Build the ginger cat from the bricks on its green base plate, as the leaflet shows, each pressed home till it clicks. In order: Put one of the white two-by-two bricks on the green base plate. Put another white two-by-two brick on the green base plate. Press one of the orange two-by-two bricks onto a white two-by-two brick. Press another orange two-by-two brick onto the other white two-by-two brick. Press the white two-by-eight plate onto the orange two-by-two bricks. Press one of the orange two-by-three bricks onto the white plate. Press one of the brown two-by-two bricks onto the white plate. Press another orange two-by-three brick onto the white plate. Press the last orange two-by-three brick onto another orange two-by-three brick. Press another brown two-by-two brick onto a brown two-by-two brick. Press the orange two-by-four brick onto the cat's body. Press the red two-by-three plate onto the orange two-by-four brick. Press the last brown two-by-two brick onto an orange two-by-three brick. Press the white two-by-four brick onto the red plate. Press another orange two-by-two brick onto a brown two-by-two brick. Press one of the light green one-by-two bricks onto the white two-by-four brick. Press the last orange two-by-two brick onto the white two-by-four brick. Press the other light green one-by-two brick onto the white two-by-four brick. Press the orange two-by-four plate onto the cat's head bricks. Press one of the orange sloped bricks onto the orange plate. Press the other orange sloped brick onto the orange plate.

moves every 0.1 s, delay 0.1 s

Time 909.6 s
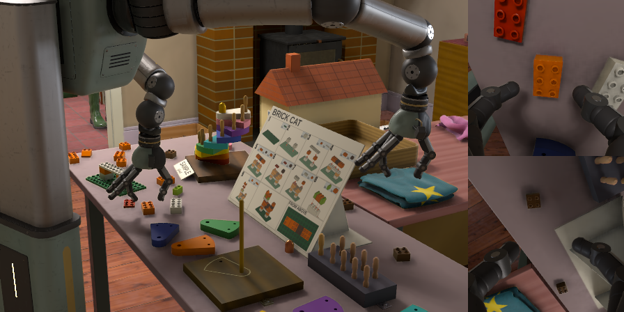C518 R602631620492600499401492493053t500464645i523600632m500534646r477600632e551530582 L444673692493600499597507525053t500537645i523397629m500465646r477399630e411568746

R503549498e503530519 Le501498500
R502546498
R501543499
R499538499
R499529500
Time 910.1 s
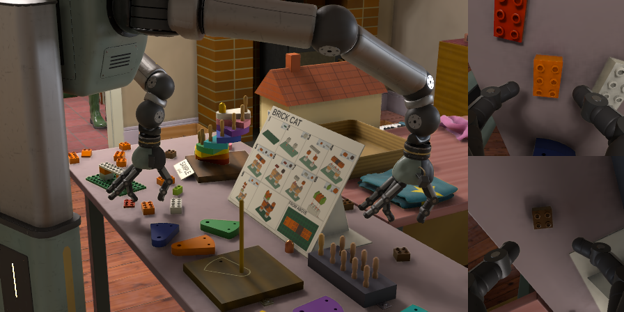C518 R605658619492600499401492493053t500464645i523600632m500534646r477600632e552546593 L444673692493600499597507525053t500537645i523397629m500465646r477399630e411568746

R499521500
R498514500
R498507500
R498502500
R499500500500500499500
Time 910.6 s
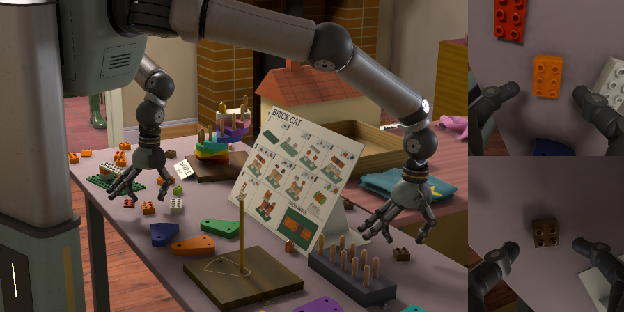C518 R605670619492600499401492493053t500464645i523600632m500534646r477600632e551554599 L444673692493600498597507525053t500537645i523397629m500465646r477399630e411568746

R499500499
hold
hold
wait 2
L498500500
R496498500 L497500501
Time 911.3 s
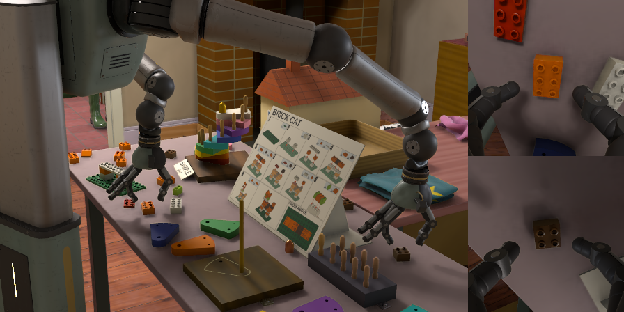C518 R605671619493600499401493493053t500464645i523600632m500534646r477600632e551554599 L444673692493600498597507525053t500537645i523397629m500465646r477399630e411568746

hold
hold
hold
L500506499t500498500m500501500
L500513499t500495500m500505500
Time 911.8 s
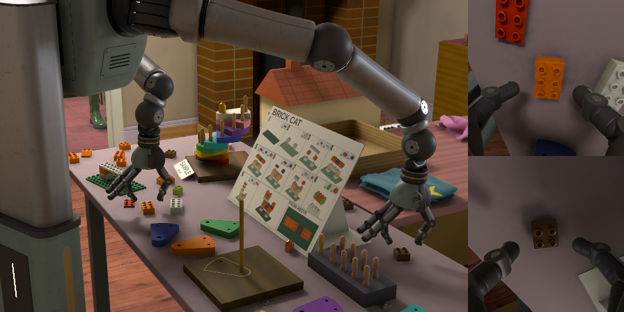C518 R604670619493600499401493493053t500464645i523600632m500534646r477600632e551554598 L444673692493600499597507525053t500537645i523397629m500465646r477399630e411568747

L499514499t500492500m500508500
L499511500t500489500m500511500
R498498500 L499507500t500488500m500512500
L499503500t500497499m500503499
Lt500489497i500504503m500515495r500501501
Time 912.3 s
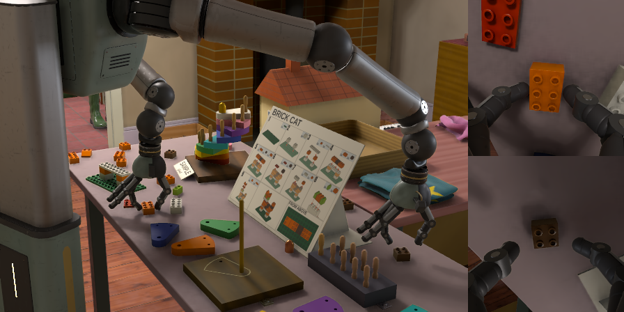C518 R604670619493600499401493493053t500464645i523600632m500534646r477600632e551554598 L444679692493600499597507525033t500527645i523397629m500476646r477399630e411571745

Lt500495499i500501501m500508498r500499499
Lt500485496i500504504m500521493r500501501
Lt500477491i500506505m500533485r500504503
L498498500500499500500t500474489m500536482r500507506
L498495500i500506505r500507505
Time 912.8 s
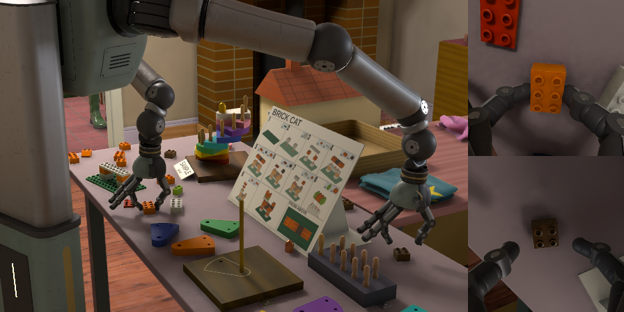C518 R605670619493600499401493493053t500464645i523600632m500534646r477600632e551554598 L444680692493600499597507525025t500523645i523401633m500480645r477401632e411572745

L498490501500499500500i500507505r500506505
L497485504500497500500r500507505
L494479510500495500500i500505503r500507504
L490474516500493500500i500505503r500504503
L485473524500492500500i500505503r500503502
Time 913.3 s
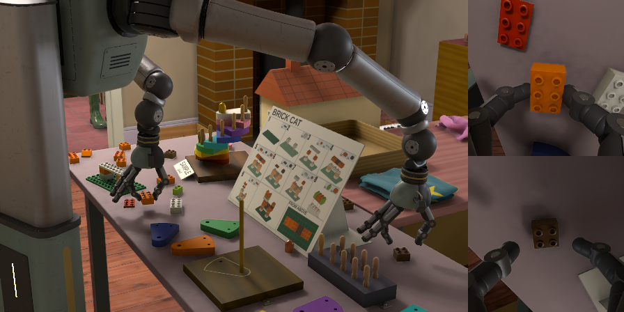C518 R605670619493600499401493493053t500464645i523600632m500534646r477600632e551554598 L443672695493600498595507531025t500523644i523411640m500480645r477413641e408568748

L480473532500491500500i500506503r500503502
L477476538500490500500r500501500
L475480542500490500500
L474485545500490500500i500504502r500501500e453477514
L475489545500490500500i500504502r500504502
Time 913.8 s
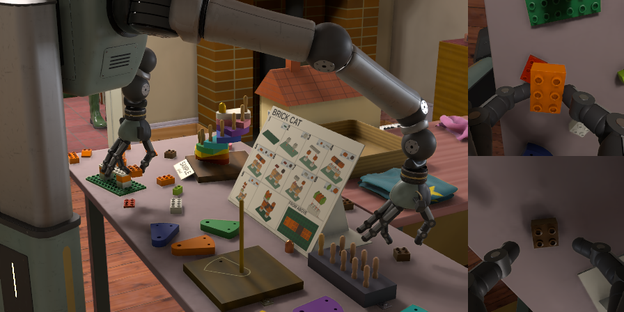C518 R604670619493600499401493493053t500464645i523600632m500534646r477600632e551554598 L432659715494600497587507548025t500523644i523418643m500480645r477414642e388556758

L476495542500491500500
L478501538500491500500i500503501r500504502
L482508531500491500500
L486513523500492500500
L491513513500494500500r500503501
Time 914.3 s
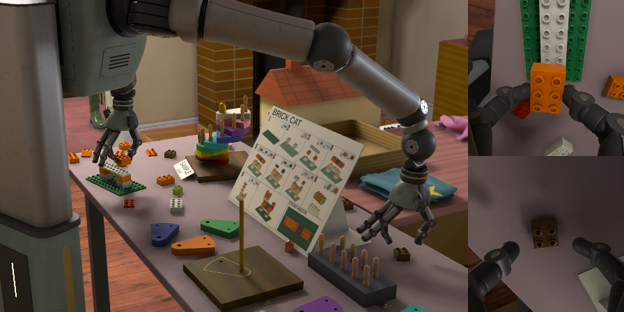C518 R604670619493600499401493493053t500464645i523600632m500534646r477600632e551554598 L420660735494600495578507562025t500523644i523423645m500480645r477419644e366550761

L495511507501495500500
L498508502
L499504500500499500500
hold
L499500500
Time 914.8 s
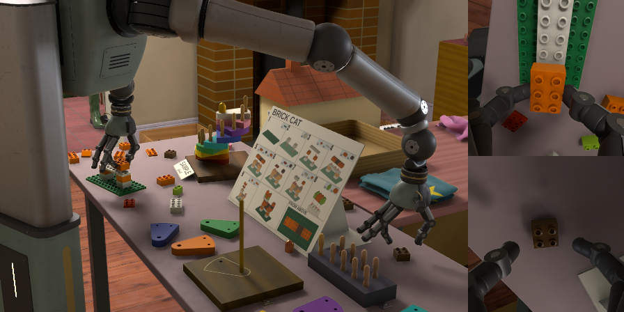C518 R604670619493600499401493493053t500464645i523600632m500534646r477600632e551554598 L419664738494600495574507567025t500523644i523423645m500480645r477422645e363552760

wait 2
L500502499501500499500
L500504498502500498500
L500504498
L499503499
L499502500
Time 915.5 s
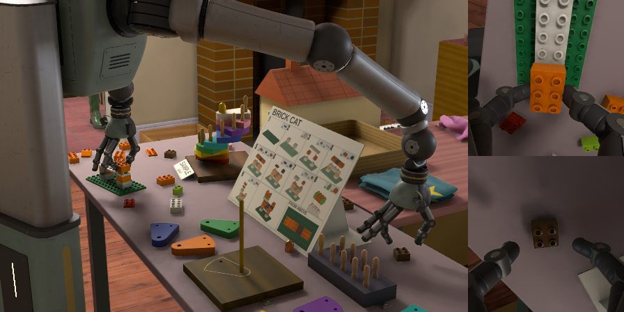C518 R604670619493600499401493493053t500464645i523600632m500534646r477600632e551554598 L419666738496600497574505567025t500523644i523423645m500480645r477422645e363553760

L499502500
hold
hold
L498500500
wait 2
L499502500
L499506501
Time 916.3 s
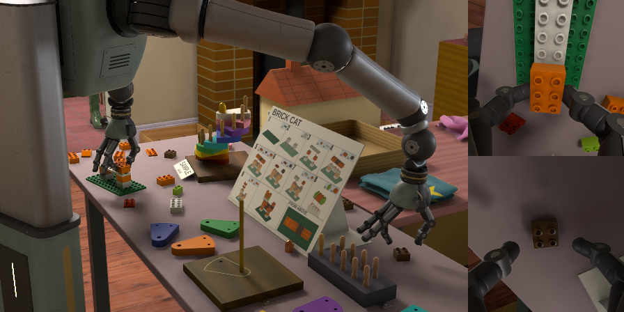C518 R604670619493600499401493493053t500464645i523600632m500534646r477600632e551554598 L419666738496600497574505567025t500523644i523423645m500480645r477422645e363553760

L499509501
L498511501
L498513500
L498513500
hold
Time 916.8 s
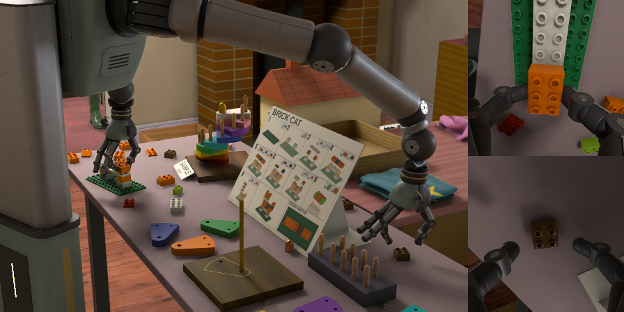C518 R604670619493600500401493493053t500464645i523600632m500534646r477600632e551554599 L420667738496600497574505567024t500521643i523423645m500479645r477422645e364554760

hold
L498515500
L499517501
hold
L498516500
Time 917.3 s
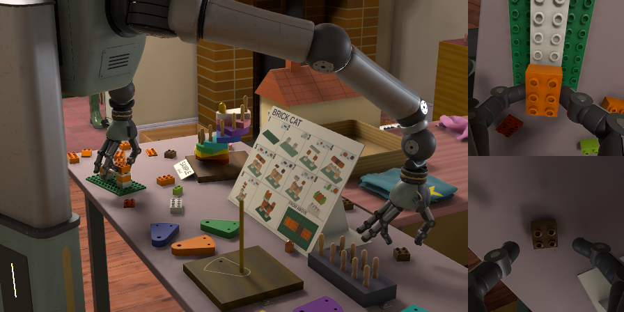C518 R604670619493600500401493493053t500464645i523600632m500534646r477600632e551554599 L420667738496600497574505567024t500519642i523423645m500477644r477422645e364554760

hold
L498516500
hold
L498514500500500499500
hold
hold
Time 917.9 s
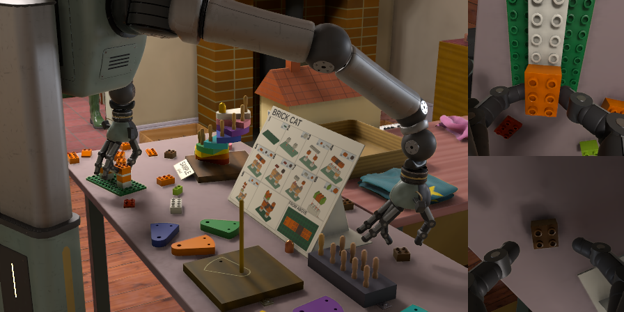C518 R604670619493600499401493493053t500464645i523600632m500534646r477600632e551554599 L420668739496600497574505567024t500518642i523423645m500476644r477422645e364555760

R498507503500499500500t500501500i500503498m500499500r500503498 L498508499t500485495m500531489
R498516504t500505500m500495500 L498505499t500495499m500511498e504501500
R498517503t500508500m500492500 L499503500t500500499m500500501e504500500
R499513501t500511500m500489500 L499501500500500500500t500500499e503500500
R498507500t500512500m500488500 L499501499t500501500m500501500e502500500
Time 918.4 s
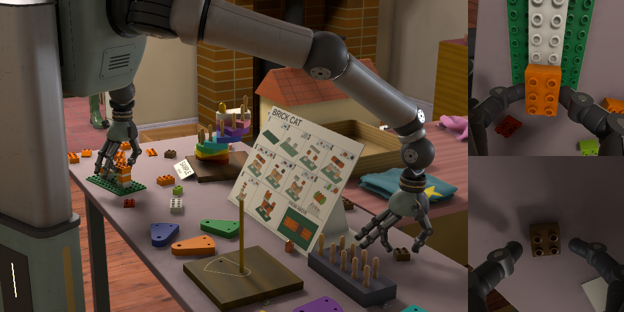C518 R604677620493600499401493492043t500468645i523602630m500529646r477602630e550559602 L420668739496600497574505567027t500520642i523423645m500474645r477422645e365554760

R498502498t500503500m500499500 Lm500501500
R498500499t500507498i500498502m500489497r500498502 L499499499t500503500m500499499
Rt500516494i500494505m500475490r500494505 L499497499t500511501i500492496m500493500r500492496
Rt500525490m500463482 L499492501t500516502i500484491m500489501r500486492
Rt500526489i500494505m500465482r500494505 L499487503i500483491m500492502r500486492
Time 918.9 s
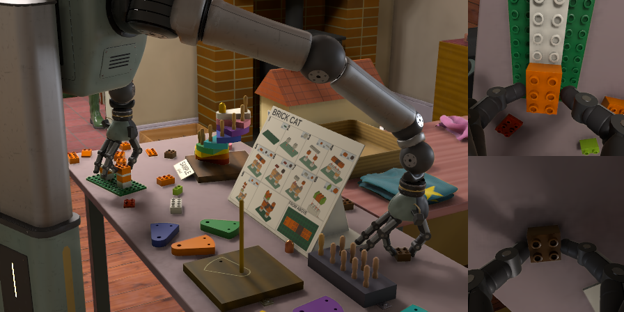C518 R604679620493600499401493492026t500476644i523599632m500520645r477599632e549561604 L420667739496600497574505567037t500526642i523419644m500471645r477418643e365554760

R498497500i500494505r500494505 L500482507t500508502i500484489m500497501r500487491
R498494500i500493505r500493505 L500479512501500499500i500489492r500489492
R499489499i500493505m500465482r500493505 L502479521i500493494r500491494
R499483499i500495504r500495504 L503481528r500494496
R498475500i500494503r500494503 L505484534501500499500i500499499r500497498
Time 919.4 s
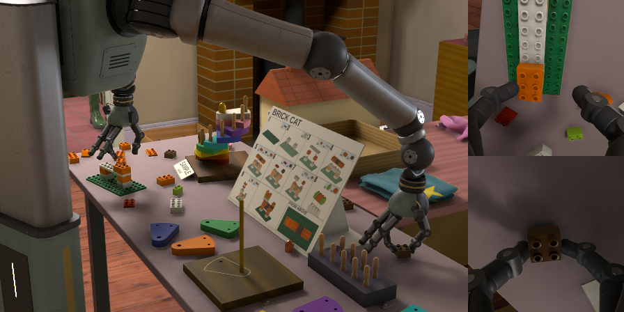C518 R604675620493600499401493492025t500477644i523590639m500520645r477590639e550559602 L421657746497600498574504567053t500536645i523399631m500465646r477399631e361548761

R497467500i500497502r500497502 L505489535
R497459499i500501500r500501500 L504493531501500499500
R496453499500500499500 L503495526i500496497r500499499
R495450500 L502497519501500499500
R494448501i500500499r500500499 L501498513501500498500i500498498
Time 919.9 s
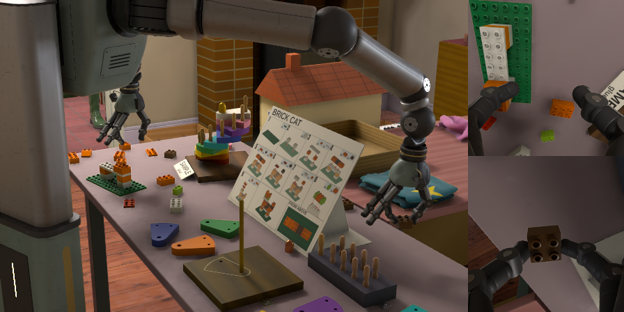C518 R603655620494600499400494492025t500477644i523587641m500520645r477587641e552545590 L424652763499600499574502567053t500536645i523399630m500465646r477399631e361544761

R493448502i500497502r500497501e498476485 L500498508r500498498
R491448502i500496502r500496502 L499499504e504497501
R488448502i500495503r500494503
R484452503500500500500i500498501r500494503
R480461504i500497501r500495503
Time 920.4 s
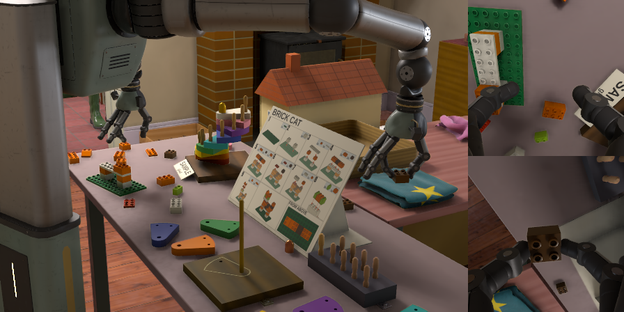C518 R599626621495600500400495492025t500477644i523583643m500520645r477583643e549532578 L425652766500600500574500567053t500536645i523397629m500465646r477399631e361543761

R478470505r500496502
R474477506e495488490
R465485508500501500500i500497501r500499500e494487488
R456492510e494494488
R450500511e495500489
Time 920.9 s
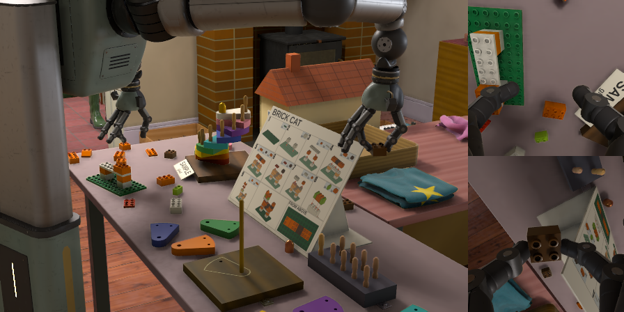C518 R584613625496600500400496492025t500477644i523580644m500520645r477578645e546527568 L425652766500600500574500567053t500536645i523397629m500465646r477399631e361543761

R448505512500500500500
R448508513
R449510514
R450510515
R450511517
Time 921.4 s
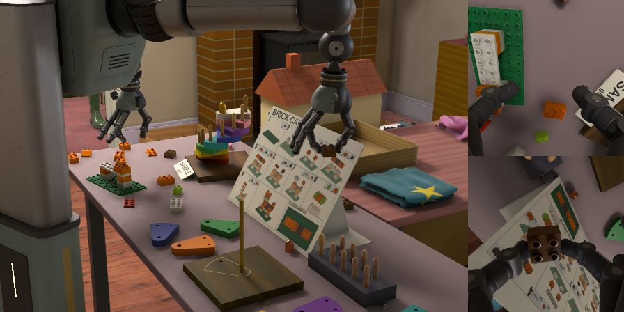C518 R557617632497600500400497492025t500477644i523579645m500520645r477578645e544529564 L425652766500600500574500567053t500536645i523397629m500465646r477399631e361543761

R451512518500500500500e509491520
R452513520e511489530
R455513522e512489538
R455515523500500500500e513496543
R456516525e512502549
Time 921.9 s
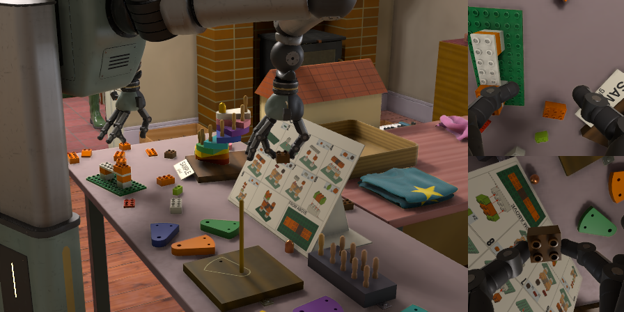C518 R531625644497600499400497492025t500477644i523579645m500520645r477578645e549525577 L425652766500600500574500567053t500536645i523397629m500465646r477399631e361543761

R457517526501500500500e509502555
R460517528
R461517529
R461518530500500499500
R463519530
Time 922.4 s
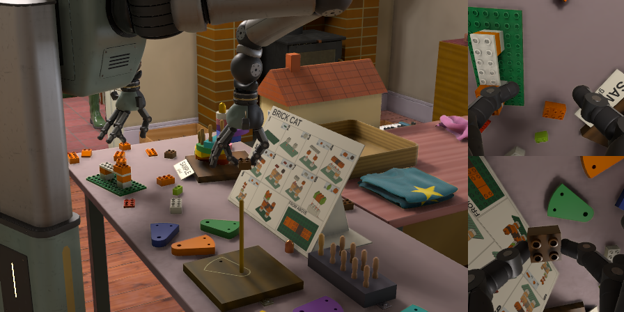C518 R509635660498600499400498492025t500477644i523579645m500520645r477578645e553527608 L425652766500600500574500567053t500536645i523397629m500465646r477399631e361543761

R464519530e486514559
R464518530501500500500e482514556
R467517528e480514549
R470516526
R474514522501500499500
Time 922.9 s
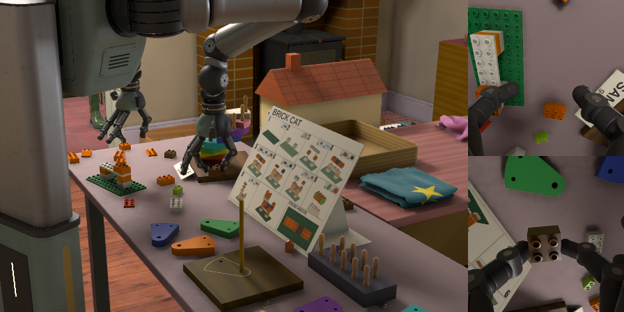C518 R489645676499600499400499492025t500477644i523579645m500520645r477578645e544535641 L424652766500600500574500567053t500536645i523397629m500465646r477399631e361543761

R478511517
R485507511
R491504507
R495502504
R498501501
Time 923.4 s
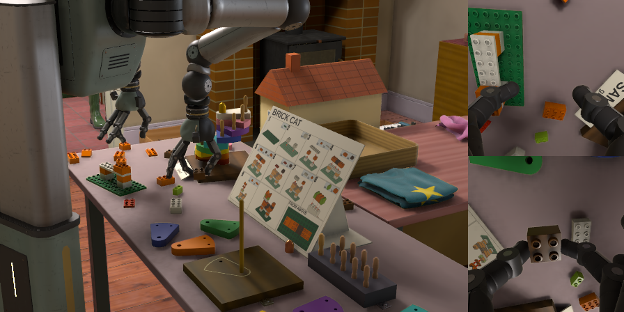C518 R480650685500600500400500492025t500477644i523579645m500520645r477578645e536541654 L424652766500600500574500567053t500536645i523397629m500465646r477399631e361543761

hold
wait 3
R500500498
R501501498 L501499498
R502500498
hold
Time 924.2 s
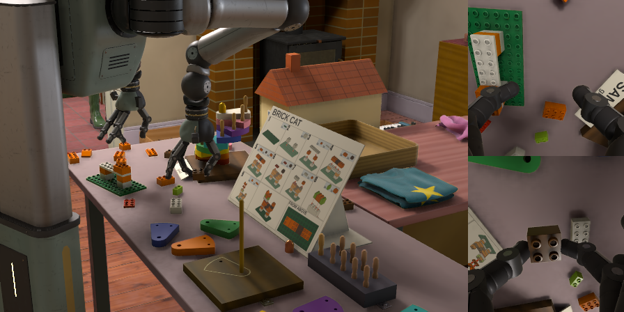C518 R480651685500600500400500492025t500477644i523579645m500520645r477578645e536541655 L424652766500600500574500567053t500536645i523397629m500465646r477399631e361543761

hold
hold
B502502502
B508511507
L500499499 B517523515
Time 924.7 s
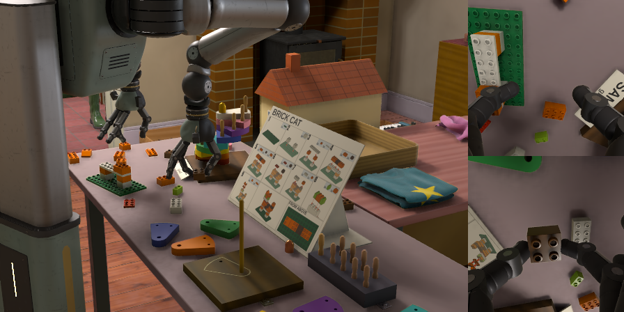C518 R480651685500600500400500492025t500477644i523579645m500520645r477578645e536541655 L424652766500600500574500567053t500536645i523397629m500465646r477399631e361543761

B526534522
B532542527
B533545529
B532544528
B528538525
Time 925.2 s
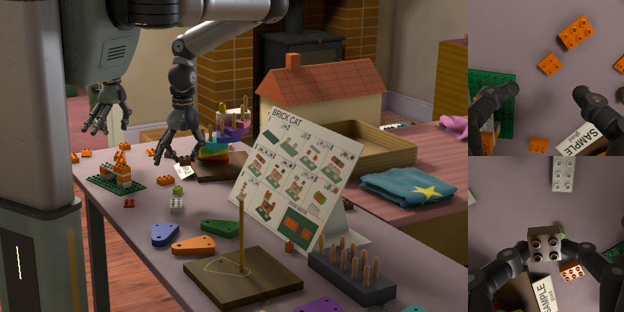C518 R467651718500600500401500483025t500477644i523579645m500520645r477578645e526541688 L403653793500600499567501574053t500536645i523397629m500465646r477399631e343543779

B520527518
B511515511
hold
hold
R501500497
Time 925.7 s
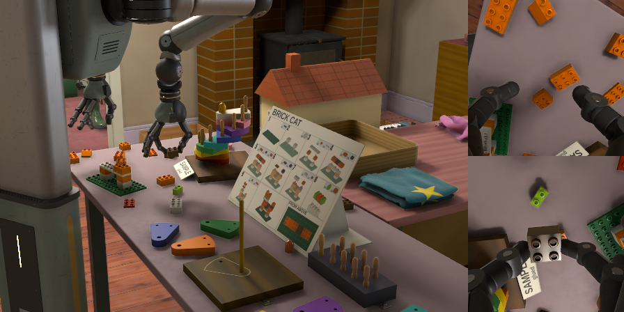C518 R459651732500600500402500478025t500477644i523579645m500520645r477578645e518541710 L392652804500600500564500577053t500536645i523397629m500465646r477399631e329543791

hold
hold
L498501502500499500500
hold
hold
